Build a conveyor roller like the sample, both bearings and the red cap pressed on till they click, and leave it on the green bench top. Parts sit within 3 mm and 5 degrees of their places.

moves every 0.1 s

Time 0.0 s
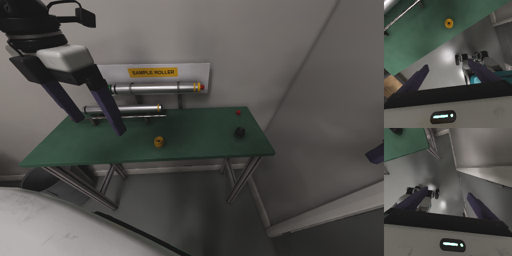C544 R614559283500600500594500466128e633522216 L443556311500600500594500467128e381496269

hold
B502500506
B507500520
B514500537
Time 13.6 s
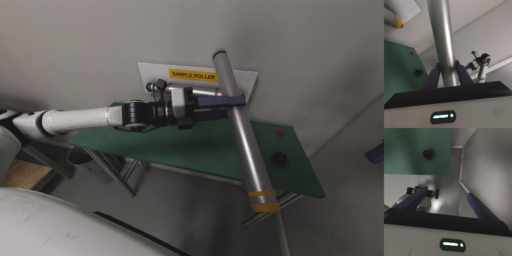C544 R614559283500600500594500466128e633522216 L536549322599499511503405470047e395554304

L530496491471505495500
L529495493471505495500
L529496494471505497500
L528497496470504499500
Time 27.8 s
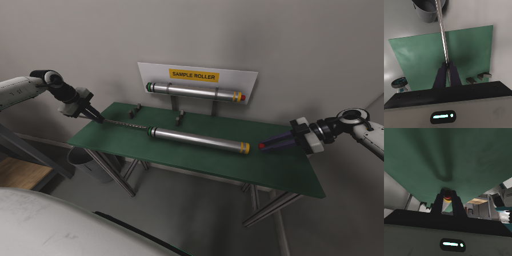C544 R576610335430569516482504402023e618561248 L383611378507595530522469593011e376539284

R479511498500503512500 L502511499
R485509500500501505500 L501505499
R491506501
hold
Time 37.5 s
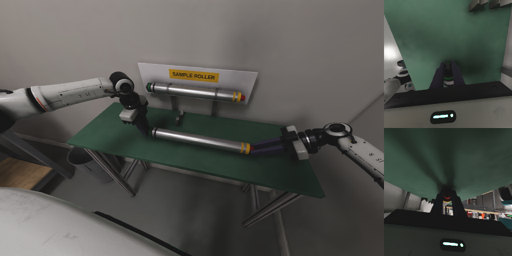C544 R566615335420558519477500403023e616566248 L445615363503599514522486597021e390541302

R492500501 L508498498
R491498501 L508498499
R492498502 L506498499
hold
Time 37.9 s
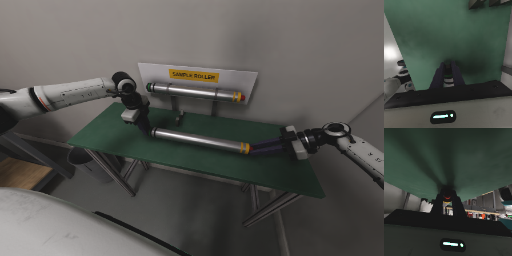C544 R566615335421559519477500403023e616566248 L447615362502599513522487597021e391541302

hold
R490498502 L508498499
R489498502
L509499499
hold
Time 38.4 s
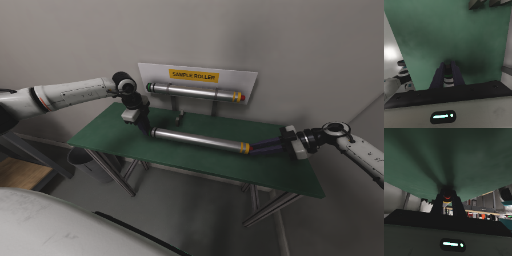C544 R566615335421559519477500403023e616566248 L447615363501599513522487597021e391541303

hold
R488498502 L510499498
R487498502 L511499498
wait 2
R485498503 L513499498
hold
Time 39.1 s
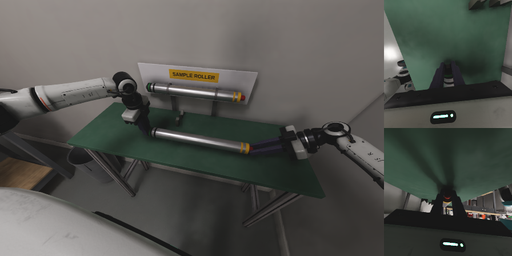C544 R566615335422559519477500403023e616566248 L447615362501599514522486597021e391541303

R484498503 L514499497
hold
R485498502
hold
L513499498
R489498501 L510499499
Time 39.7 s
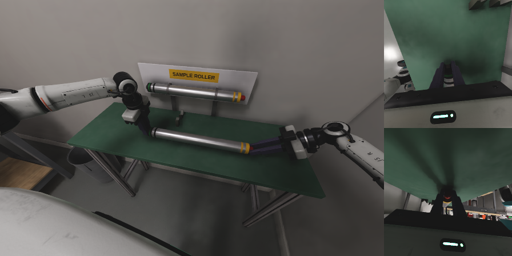C544 R566615335422560519476500403023e616566248 L447615362501599514522486597021e391541303

R492498500 L507499499
R496498499 L504499500
R499498499 L501499500500502498514
R499498499 L500499501500501498511
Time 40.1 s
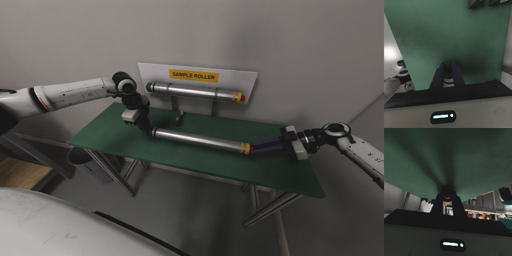C544 R566615335421558519477500403023e616566248 L447615362502599514522486596022e391541302

R499498500
L499498500
hold
L497500500
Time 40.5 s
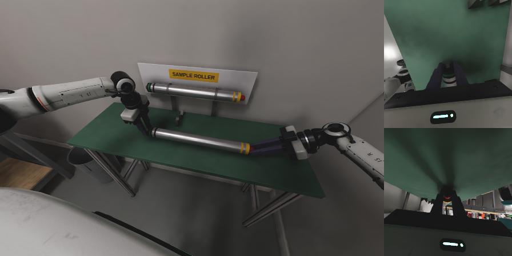C544 R565615335421558518477500403023e615567248 L447614363503599514523486596032e390541302

L495501501
L493501502
L494500501
L496500500
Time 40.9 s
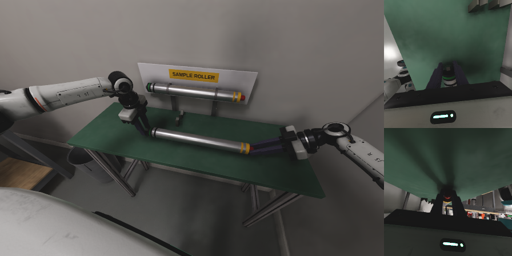C544 R565615335421558518477500403023e615566248 L445614363503599514523486596032e389541301

hold
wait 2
L500500500500500500468
hold
R500498500
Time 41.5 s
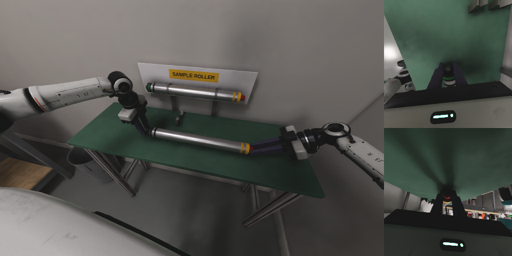C544 R565615335421558518477500403023e615566248 L444614363503599514523486596022e389541301

hold
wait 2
L501500500
L503500499
R499498500 L506500499
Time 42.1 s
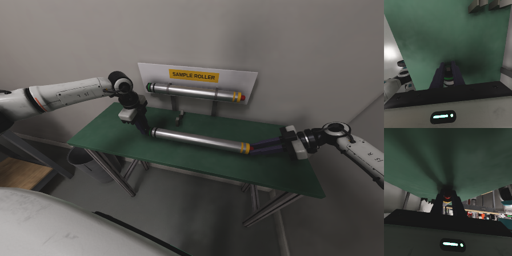C544 R566615335421558518477500403023e615566248 L445614363503599514522486596021e389541301

R497498500 L509500498
R494497500 L511500497
R492498501 L510500498
R491497501 L510500498
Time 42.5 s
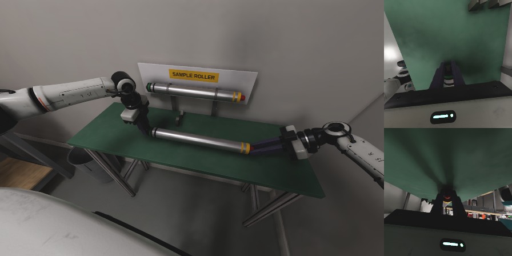C544 R566615335422559519477500403023e616566248 L446614363501599514522486597021e390541302

R489497501
R488498502
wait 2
R489497501
hold
R490497500 L508500498
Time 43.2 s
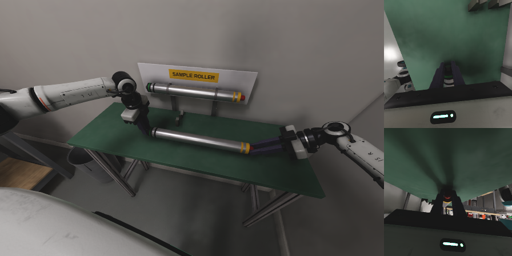C544 R566615335422559519476500403023e616566248 L446614363501599514522486597021e391541302

R493497500 L506500498
R497497499 L504500499
R500498499 L501500500
R502499499 L500500500
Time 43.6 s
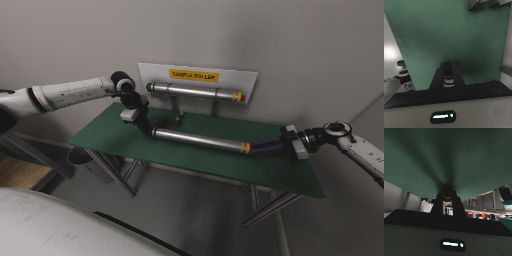C544 R566614335421559519477500403023e616566247 L446614363502599514522486597021e390541302

hold
hold
hold
R500500500500500500500
hold
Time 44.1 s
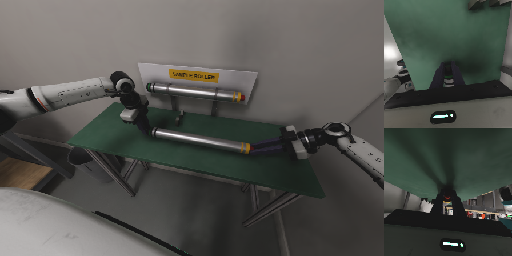C544 R566615335421558519477500403023e615566248 L446614363503599514522486596021e390542302

hold
hold
R500498499500500500519 L499500500500500500515
hold
R500499500
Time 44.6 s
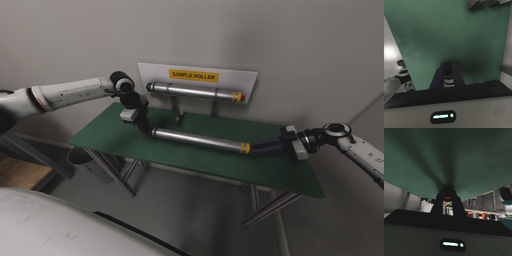C544 R565615335421558519477500403023e616567247 L446614363503599513523486596021e390542302

hold
hold
hold
hold
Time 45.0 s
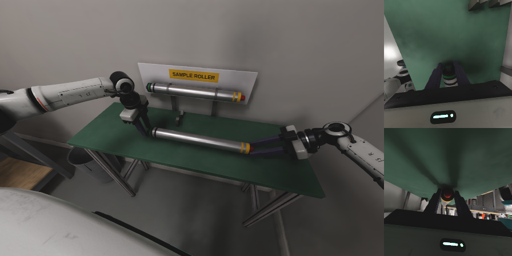C544 R566614335421558519477500403042e616566248 L446614363503599514522486596036e390542302

R502498498 L499497500
R505494497500500501500 L497493500
R507485496 L493483500
R508476494 L489473498
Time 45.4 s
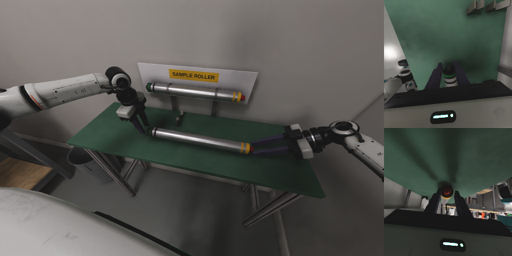C544 R568610333420557519477500403042e617565246 L443609363503599514522486596036e389541301

R507468491 L487465495
R505464489 L487461493
R502470490 L489466494
R501479493 L492477495
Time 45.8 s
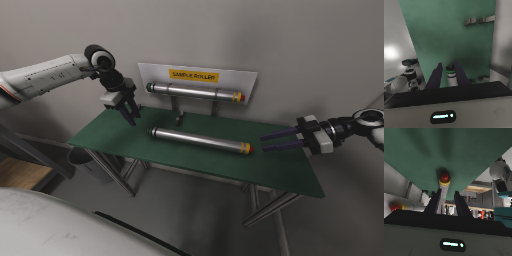C544 R570596329420557519477500403042e622560242 L438594360503599514523486596036e385537297

R501489496 L496488498
R500496499 L499496499
hold
hold
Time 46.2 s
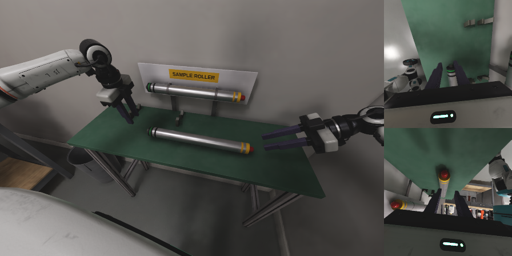C544 R570594329420557519477500403042e623559241 L438592360503599514523486596036e385536296

hold
hold
hold
hold
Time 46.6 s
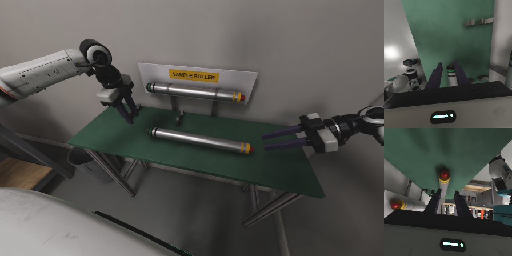C544 R570594329420557519477500403042e623559241 L438592360503599514522486596036e385536296

hold
hold
hold
hold
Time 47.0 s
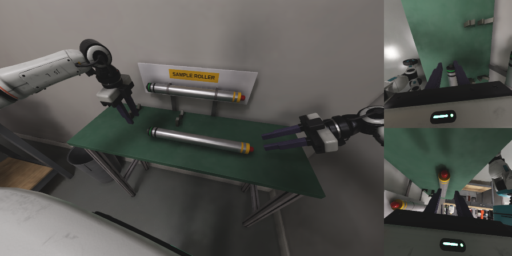C544 R570594329420557519477500403042e623559241 L438592360503599514522486596036e385536296

done
